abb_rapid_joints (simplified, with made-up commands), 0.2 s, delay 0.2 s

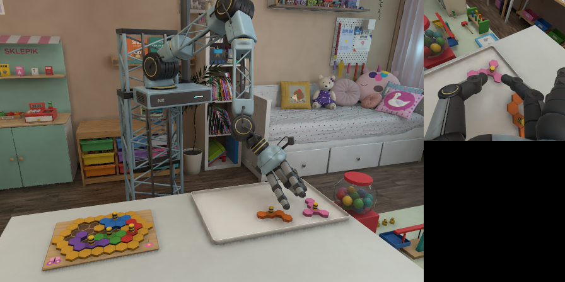R joints -18 57 -22 104 -46 -44 118, 888 119 80, 67 39 -64, 58 -80 12, 28, tips 0 -27 176, 30 125 157, 0 25 178, -30 125 157. Torso joints 554. Camera 1459 -605 541, -79 52 -32, 54 84 2
MoveAbsJ [-18.0,57.3,-21.9,103.7,-46.4,-43.8,117.7], v10, fine, tool0;
g_MoveTo 27.8;
Set_thumb [0.0,-26.6,175.6];
Set_index [30.3,124.9,156.7];
Set_middle [0.0,24.5,177.9];
Set_ring [-30.3,124.8,156.8];
Set_torso [554.4];

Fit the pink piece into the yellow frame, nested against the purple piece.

MoveAbsJ [-18.3,57.6,-21.6,103.1,-45.9,-43.2,117.8], v20, fine, tool0;
g_MoveTo 28.5;
Set_thumb [0.0,-26.9,175.9];
Set_index [30.3,125.2,156.9];
Set_middle [0.0,24.4,178.0];
Set_ring [-30.3,124.9,156.6];
